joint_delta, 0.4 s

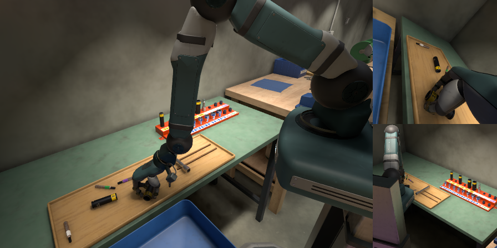R joints -25 52 120 -29 5, 499 222 26, -2 5 -100, 93 36 0, 16, tips 15 24 125, 15 67 125, 6 44 74. Torso joints 758. Base. Camera 147 557 554, 44 -75 -49, -87 -49 -3

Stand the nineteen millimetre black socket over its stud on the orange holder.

R500500500500500484t500510498i501490498m500500498 B500500500
